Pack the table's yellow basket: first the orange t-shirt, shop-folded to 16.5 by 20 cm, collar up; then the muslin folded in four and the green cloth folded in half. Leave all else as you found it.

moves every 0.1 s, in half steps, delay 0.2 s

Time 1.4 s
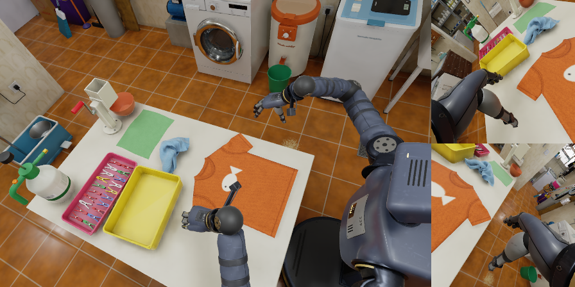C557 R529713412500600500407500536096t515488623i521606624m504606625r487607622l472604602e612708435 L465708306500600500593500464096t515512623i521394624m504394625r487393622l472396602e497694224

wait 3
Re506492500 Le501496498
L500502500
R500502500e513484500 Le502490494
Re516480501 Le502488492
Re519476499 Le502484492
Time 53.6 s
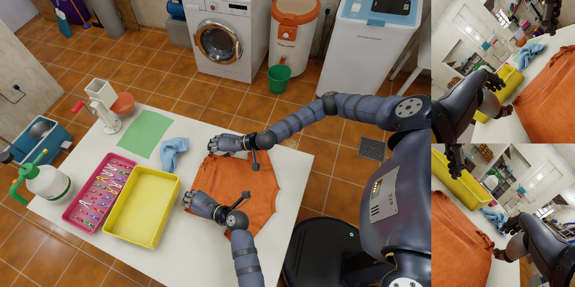C557 R477725379455588517411455500039t515519624i521573626m504575625r488578622l472579609e589695415 L457725327456588518566545440040t515481624i521426626m504426625r488423622l473421610e510691224

R544496494507472483500t500502500r500496500l500496500 L539494481485526493500t500498500r500503500l500504500
R544496494507472483500t500502500i500497500m500498500 L541496483485528493500i500504500m500502500l500503500
R541496496508472486500t501510498i500494499m500497499 L539496482485528493500t500491498i500506498m500503499
R541496496508472488500t500502500i500498500m500499500 L538496484485528493500t500499500i500499500m501500500
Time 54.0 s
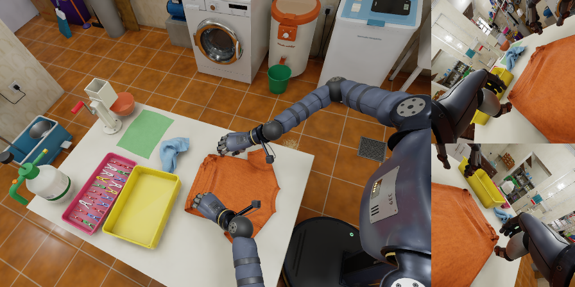C557 R487724378463592513408467478032t515523624i521570626m504570625r488570622l472573609e593686423 L466724322464592515554534423031t515477624i521431626m504430625r488430622l473427609e508684216

R542498494506470487500t500499500i500502500 L540496485485528493500i500498500m500499500
R540498493507470485500 L538498484487528494500m500499501
R540498491507470485500i500502500 L539498482487528494500e495460482
R539498489504470487500 L539498482487528494500e494460486
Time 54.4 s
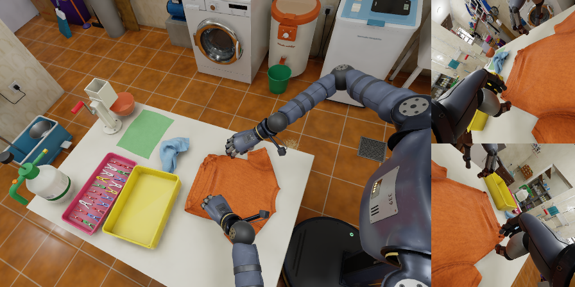C557 R496724377470595511413477457029t515525624i521569625m504569625r488570622l472572609e597677428 L474724319470595512538523410030t515475624i521431625m504430625r488430622l473428609e507676212

R539498489504470487500 L540498485490528493500e496464486
R540500487503470489500 L541500487490528491500
R538502486502470488500 L540500487490528491500
R536506486500470487500 L539504489490528491500
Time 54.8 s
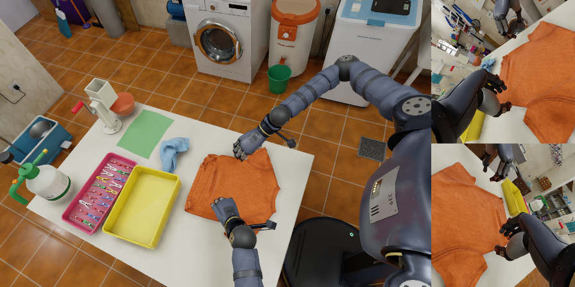C557 R505724374476597509423487438030t515524624i521569625m504569625r488570622l472572609e599670431 L483724315477597510519514403030t515476624i521431625m504431626r488430622l473428609e506668208

R533506487502470488500 L538506493492528491500
R533508487502470488500 L539508495492528491500
R533508487500470487500 L539508495492528491500
R533510487500468487500 L539510495495530490500
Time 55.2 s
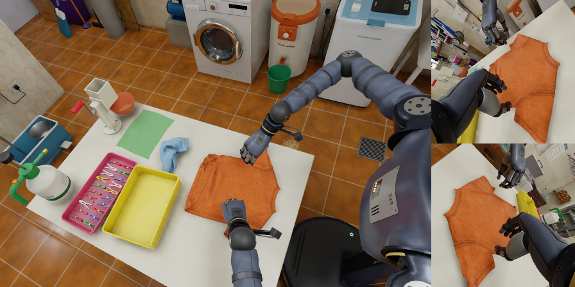C557 R512725371483598505438493422030t515524624i521569625m504569625r488570622l472572609e599667432 L492725313485599507499507400030t515476624i521431625m504431626r488430622l473428609e506664208

R532510485499468489500 L537512496495530490500
R530512484499470489500e489502497 L536514498494528492500
R529516486499470489500e487502496 L535516500492528491500
R529520486499470489500e487504496 L537520501492528491500
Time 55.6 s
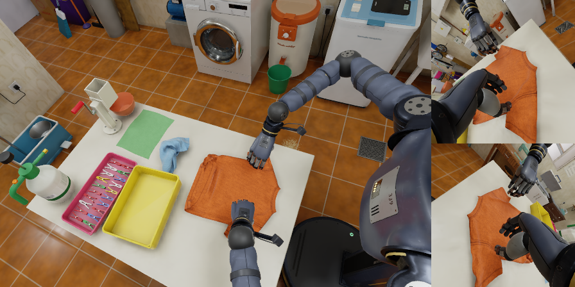C557 R520727367491600501457497410030t515524624i521569625m504569625r488570622l472572609e598667431 L500727313493600505477503403030t515476624i521431625m504431626r488430622l473428609e505664210

R529526486499470489500 L537524501494528492500
R527534485500470492500 L534534500494528492500
R525544487500472492500 L530544499495526494500e492516525
R518548489500480494500 L521548498497518497500
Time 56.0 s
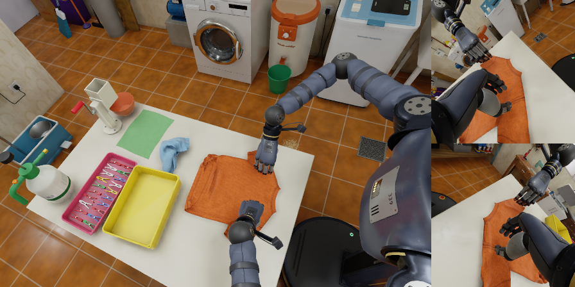C557 R526733364498600500478499402030t515524624i521569625m504569625r488570622l472572609e594669430 L508733312499600501458501409030t515476624i521431625m504431626r488430622l473428609e503667215

R508546494501490498500 L513546500500510500500
R505538497 L506538500500506500500
R503526497499498502500 L504526499
R501514498 L500512500
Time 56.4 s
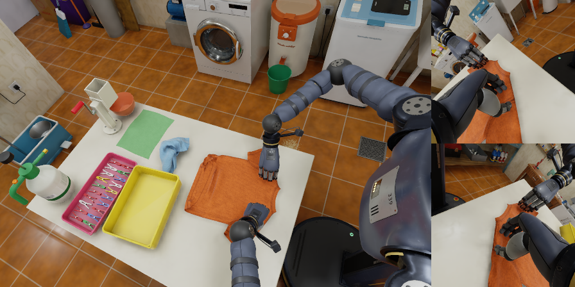C557 R529743363500600500488500401030t515524624i521569625m504569625r488570622l472572609e592674428 L512743312501600500449500414030t515476624i521431625m504431626r488430622l473428609e503671218

R500504500 L500504500
Rm500501500
hold
Li500499500m500499500
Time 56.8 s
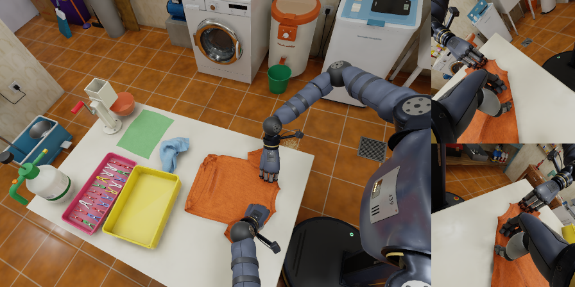C557 R529744362500600499489499401029t515524624i521569625m504569625r488570622l472572609e592674428 L512744312500600500448500414030t515476624i521431625m504431625r488430622l473428609e503672218

Rt500503500i500497500m499497500r500495500l500496500 Lt500495500i500503500m500504500r500505500l500504500
R499502498t500504500i500496500r500494500l500495500 L502504501i500504500m500505500l500505500
R499504496i500496500m500496500r500494500l500495500 L503506505t500495500i500504500m500505500r500506500l500505500
R498504493t500504500i500495500m500496500r500494500l500494500 L505504506t500495500i500504500m500505500r500506500l500505500
R498504493t500504500i500496500m500496500r500494500l500494500 L505504506500500500500t500495500i500504500m500505500r500506500l500505500
R498504493t500504500i500496500m500496500r500494500l501494500 L504504507t500495500i500504500m500505500r500506500l500505500
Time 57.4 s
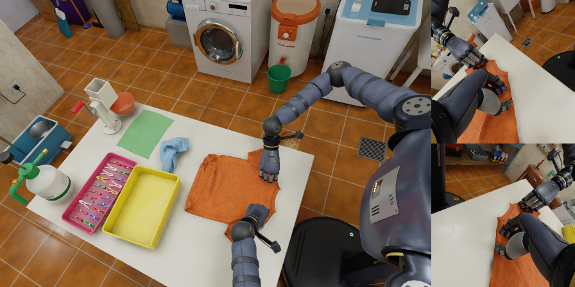C557 R529744362500600499489499401023t515527624i521565625m504565625r488564622l472567609e592675427 L512744313500600500448500414022t515472625i521435625m504436625r488436622l473433609e503672219

R500504494t500504500i500496500m500496500r500494499l501494500 L505504506t500495500i500504500m500505500r500506500l500505500
R500502494t500504500i500496500m500496500r500494499l500494500 L503506505t500494500i500504500m500505500r500506500l500505500
R498502493t500505500i500496501m500496501r500494500l500495500 L504504507t501494500i500504501m500505500r500506500l500505500
R498504493t500505500i500496501m500496501r500495500l500494500 L504504507t501494499i500504500m500505500r500506500l500505500
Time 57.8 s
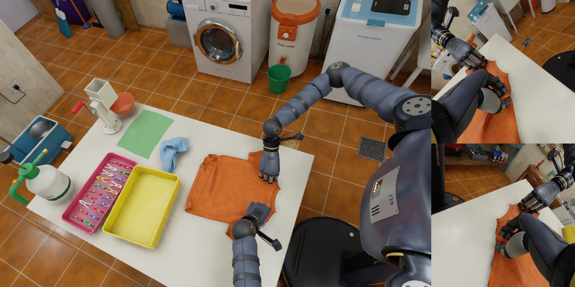C557 R529744360500600500489500401014t515531624i521559625m504560625r487556622l473559609e591675427 L513744314500600500448500414011t514468625i521441625m504442625r488443622l472439609e502672220

R498504493t500505500i500496500m500496500r500495500l500494500 L505504506t501493499i500505500m500505500r500506500l500505500
R499502496t500505500i500495500m500495500r500495500l500494500 Lt500493500i500505500m500505500r500505499l500505500
Rt500506500i500495500m500495500 L501504502t500494500i500505500m500505500l500505500
Rt500507499i500495499m500495500 Lt500499499i500506499m500506499l500505500
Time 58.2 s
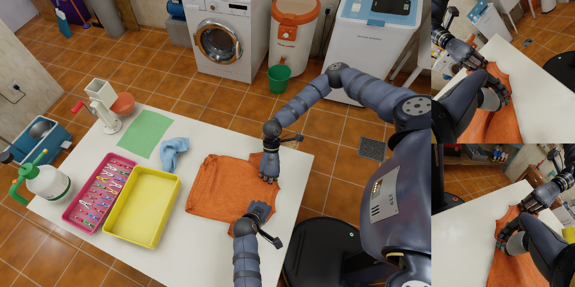C557 R528744359500600499489499401004t515535625i521553625m504555625r487550622l472552610e590675427 L514744316500600500448500414001t515463625i521446626m504447626r488451622l472446609e502672221

R500504500i500495499m500494500 Lt501489497m500503498
Rt501511497i500495498m500497499 Lt502475491i499512495m501506496
Rt502525491i499488495m501494496 Lt504462483i498518492m501509495
Rt504537483i498481491m501492494 Lt505459479i498520490m501511494
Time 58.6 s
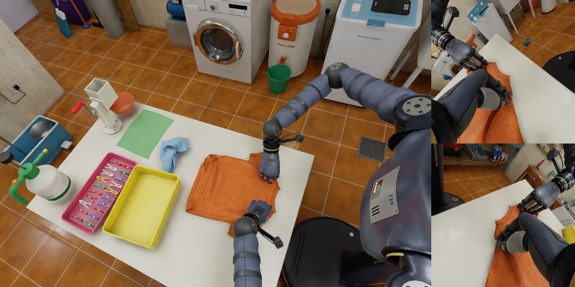C557 R528744358500600499489499401000t515535626i521550626m504551626r487547622l472549610e590675427 L514744316500600500448500414000t515464626i521449626m504450626r488453621l472451609e502673221

Rt505540480i497479490m501490494
Li497521490
Rt506536481
Rt506537481i496479490m502489495
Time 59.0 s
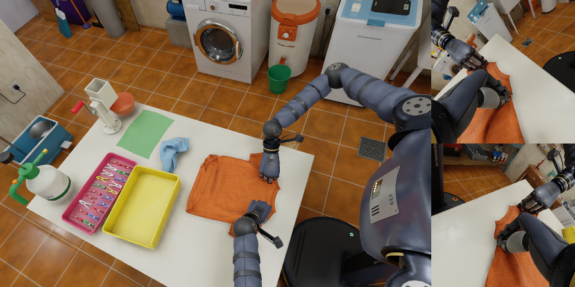C557 R528744358500600499489499401000t513540625i522550626m503551625r487547622l472549610e590675426 L514744316500600500448500414000t515461625i522447626m503450626r488453621l472451609e502673221

R500502500 L498504499
R499496502501500498500 L498496499
R498486501 L496488499
R495474503 L496476501
R493464502502500501500 L493466502t504462480
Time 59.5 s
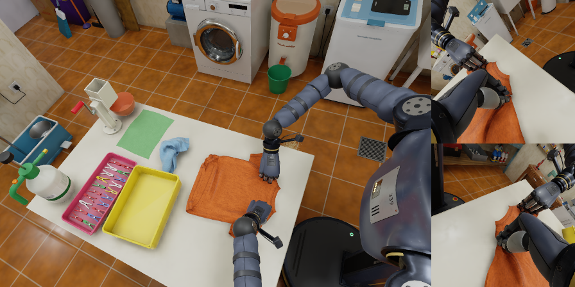C557 R528743359500600500489500401000t513540625i522549625m503551626r487547622l472549610e590675427 L514743316500600500448500414000t515460625i521446626m503451625r488453621l472451609e502672221

R491458502 L491458503499500502500
R487456502501500502500 L487454502501500504500
R484456504501500504500 L482454503503500505500i498523489
R483456501502502507500 L480456502502500507500
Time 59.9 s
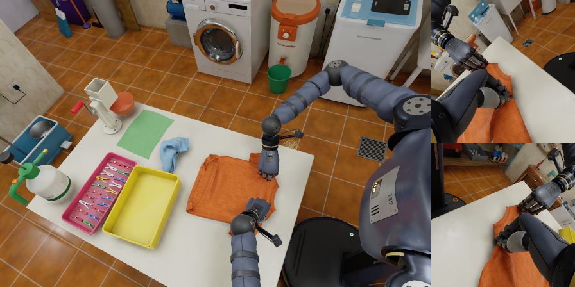C557 R526735359500600501489501401000t513540625i522549625m503551626r487547622l472549610e589672427 L512736316499600500448500414000t515460625i521446626m503451625r488453621l472451609e501668220

R481462501504502507500 L480462502502500507500
R483470501504502507500 L481470501502500507500
R487476500 L485478500503500505500
R492484500501500504500 L489484501501500504500e498488501
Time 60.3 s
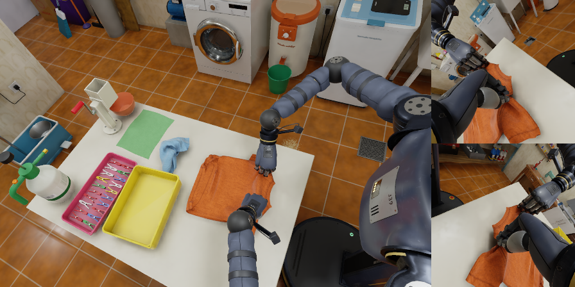C557 R522727360495600503488502401000t513540625i522549625m503551626r487547622l472549610e588668428 L508727317495600502449499414000t515460625i521446626m503451625r488453621l472451609e501665219

R494492500 Le497490503
hold
hold
hold
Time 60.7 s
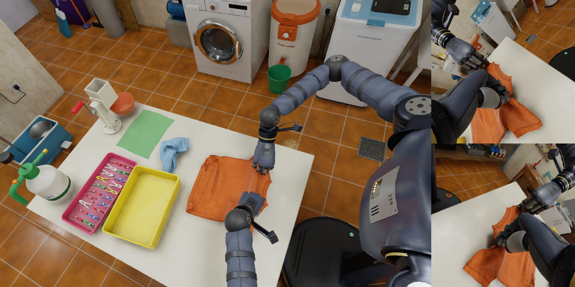C557 R521724360492600503488502401000t513540625i522549625m503551626r487547622l472549610e588668428 L506724317492600502449498414000t515460625i521446626m503451625r488453621l472451609e500663219

hold
hold
hold
L502498501
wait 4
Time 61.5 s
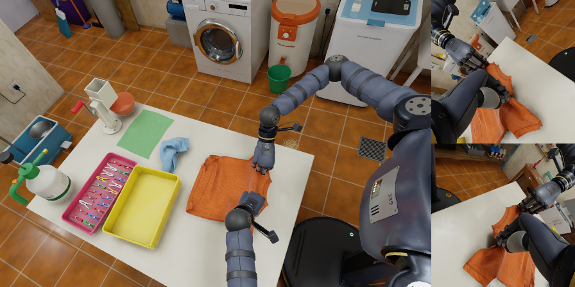C557 R521724360492600503488502401000t513540625i522549625m503551626r487547622l472549610e588668428 L506724317492600502449498414000t515460625i521446626m503451625r488453621l472451609e500663219

R498492501 L496492501502500501500
R491482502501502502500e494488500 L491482502501500502500
R484468504501502504500e493480502 L482470503501500504500
R480460504501502504500 L477460506501502504500
R473452506501502504500m502488494 L472452508503500505500
R469446507502502507500 L470446510503500505500
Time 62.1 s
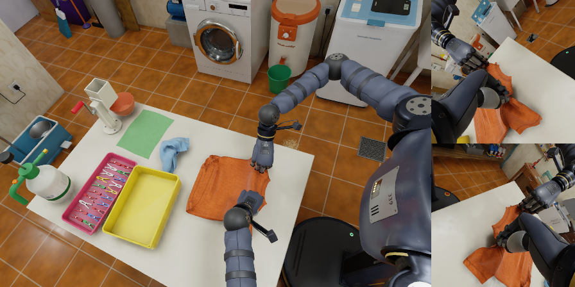C557 R518719360490599504487503401000t513540625i522549625m503551626r487547622l472549610e586664428 L503719318490599503448498414000t515460625i521446626m503451625r488453621l472451609e500660219

R469442507502502507500 L468444509503500505500
R469442507502502507500 L466442509502500507500e494468505
R469444507503502505500 L466444509502500507500
R468444509502502507500 L465444510502500507500
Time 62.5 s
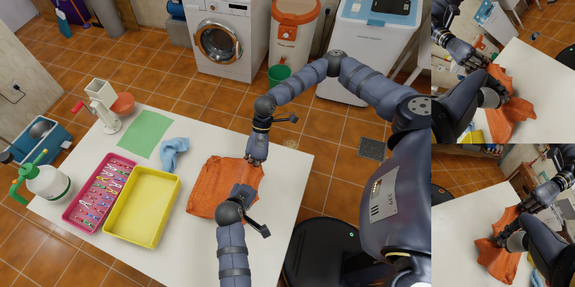C557 R511708362486599505485503401000t514541625i523549625m506552626r487547622l472549610e583660428 L496708320486599506448498414000t515460625i521446626m503451625r488453621l472451609e499655220

R468444509502500507500e483472495 L465444510502500507500
R465444510502500507500 L465444510504500507500
R465446510504502507500 L465446510504500507500
R465446510504502507500 L465446510502500507500
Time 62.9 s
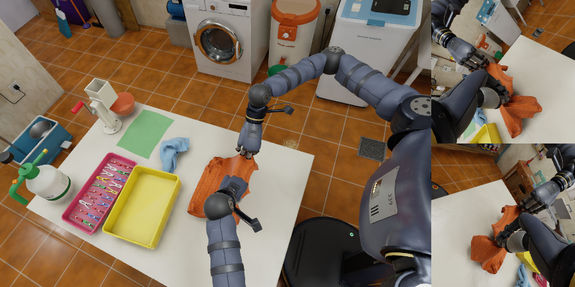C557 R504695364481598507484504401000t514541625i523549625m506552626r487547622l472549610e579655426 L489695322481598507448496414000t515460625i521446626m503451625r488453621l472451609e498650223

R467446511502502507500 L465446512502500507500
R465446510502502507500 L465444512502500507500
R465446512502502507500 L463446512502500507500e497470516
R465446512502500509500e483472488 L463446512504500507500
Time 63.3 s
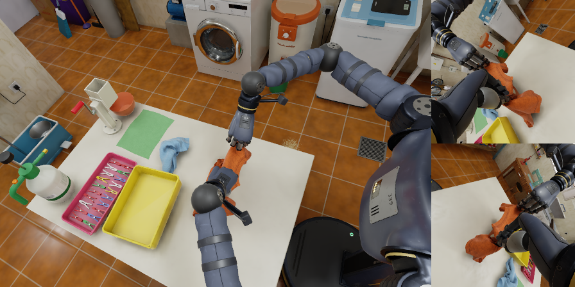C557 R497684366477597509483505402000t514541625i523549625m506552626r487547622l472549610e575650424 L481684325476597510448496414000t515460625i521446626m503451625r488453621l472451609e497646226

R465446512503500509500 L463448512503500509500e495478524
R463446512503502509500 L463446512503500509500e495484524
R463450512502502507500 L462448514502500507500e496482528
R462446514504502507500 L460446513502500507500e498474527
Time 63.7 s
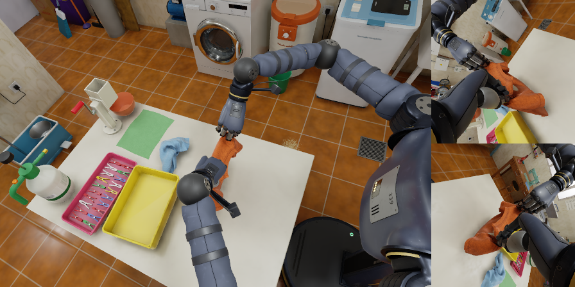C557 R489672369471595511482506402000t514541625i523549625m506552626r487547622l472549610e570645422 L473672327471595512449495414000t515460625i521446626m503451625r488453621l472451609e496640231

R464450514504502507500 L462450514502500509500e501476525
R462446514503500509500 L462448514503500509500e501474525
R462446514503500509500 L462448514503500509500
R463448512503502509500 L462448514503500509500
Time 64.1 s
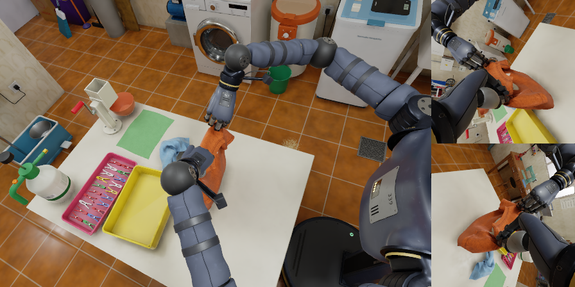C557 R480661373466593514480507402000t514541625i523549625m506552626r487547622l472549610e565639417 L464661331466593514449494414000t515460625i521446626m503451625r488453621l472451609e495635237

R460450513502502509500 L460448513503500509500
R460452515502502509500 L460450513504500507500
R465456512504500507500 L464456514502498507500
R472462510504500507500e482470476 L469462512502498507500
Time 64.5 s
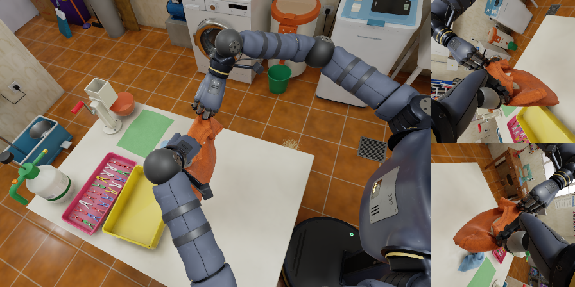C557 R471649376460591515479507402000t514541625i523549625m506552626r487547622l472549610e560634412 L455649334460590516449493414000t515460625i521446626m503451625r488453621l472451609e496630244

R477470508e489474480 L479470508502500507500
R486480506501502504500 L486478504
R493490502 L493488504
R498496501
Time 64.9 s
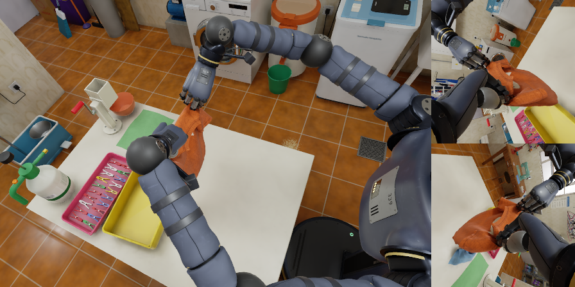C557 R465642378457589517479508403000t514541625i523549625m506552626r487547622l472549610e557629407 L449642336456588517450492414000t515460625i521446626m503451625r488453621l472451609e496627250

hold
hold
L501500498
hold
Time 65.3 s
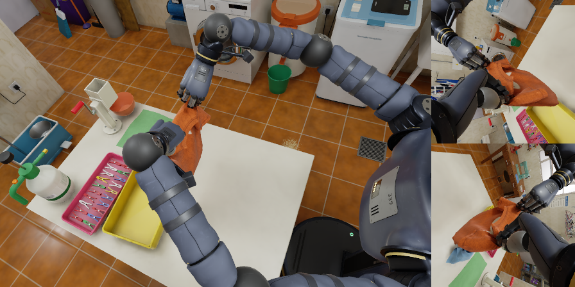C557 R465641378456588517478508403000t514541625i523549625m506552626r487547622l472549610e557629407 L448641336456588517450492414000t515460625i521446626m503451625r488453621l472451609e497626251

hold
hold
hold
hold
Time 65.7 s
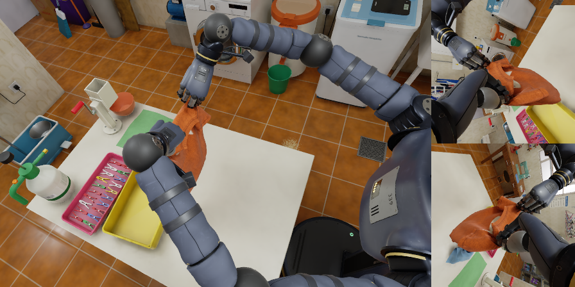C557 R465641378456588517478508403000t514541625i523549625m506552626r487547622l472549610e557629407 L448641336456588517450492414000t515460625i521446626m503451625r488453621l472451609e496626251

hold
hold
hold
R499506502 L500506500
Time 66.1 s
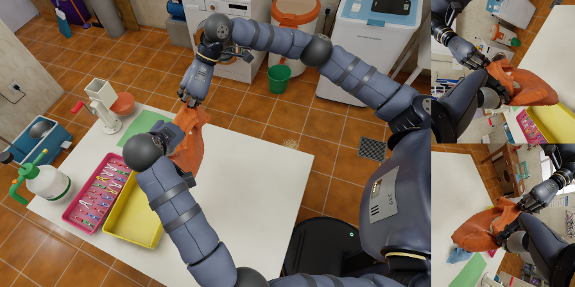C557 R465641378456588517478508403000t514541625i523549625m506552626r487547622l472549610e557629407 L448641336456588517450492414000t515460625i521446626m503451625r488453621l472451609e496626251

R497514503501498498500 L498514501
R495524503 L495526503499500498500
R493534502499500498500 L493534502
R495542503501498498500 L496542501
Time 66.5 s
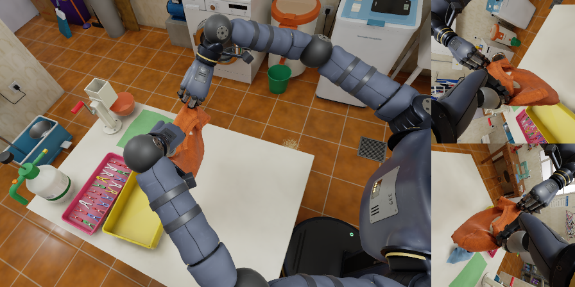C557 R464643379457588517479508403000t514541625i523549625m506552626r487547622l472549610e557630407 L448643336456588517450492414000t515460625i521446626m503451625r488453621l472451609e496628251

R498546501501496498500 L498546499498502499500e495518490
R500548500502494499500 L500548500498504501500e497516491
R502548499504492499500 L502546499496508501500
R509546498505490497500 L509548497496510501500
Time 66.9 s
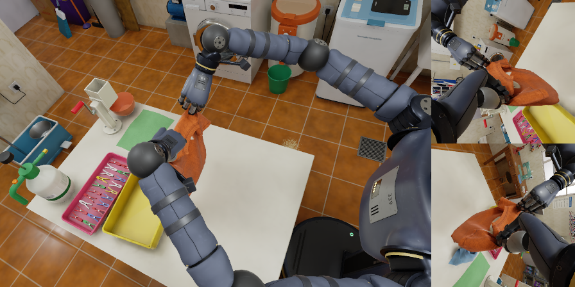C557 R463653379458589516481509402000t514541625i523549625m506552626r487547622l472549610e557635408 L447653337457589516449491415000t515460625i521446626m503451625r488453621l472451609e495632249

R514544496503490497500 L514544496496510501500
R521542492503492497500t506536481 L521542492496508499500
R529538488503494497500 L529538488494506498500
R533534487501494496500e517514520 L533534487496506499500
